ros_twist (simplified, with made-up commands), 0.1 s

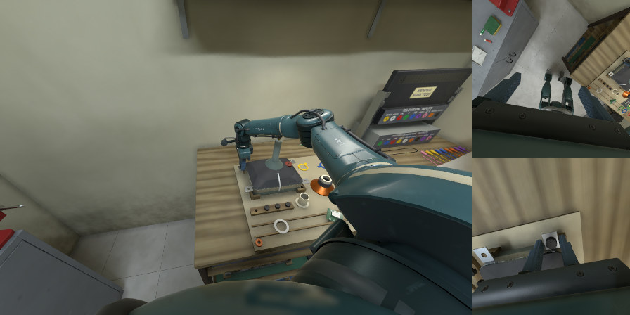R 566 -405 65, 1 0 -100, 91 -42 1, 31. L 500 181 564, 0 0 -100, 0 -100 0, 110. Base. Head -34 39. Camera 100 -49 583, 64 -44 -62, -57 -82 0

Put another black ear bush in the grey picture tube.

right_twist: {linear: {x: -0.003, y: 0.013, z: 0.038}, angular: {x: 0.00, y: 0.00, z: 0.00}}
right_gripper: {position: 0.031}
left_twist: {linear: {x: 0.000, y: 0.000, z: 0.000}, angular: {x: 0.00, y: 0.00, z: 0.00}}
left_gripper: {position: 0.110}
cmd_vel: {linear: {x: 0.000, y: 0.000}, angular: {z: 0.00}}
head: {pan: 0.00, tilt: 0.00}
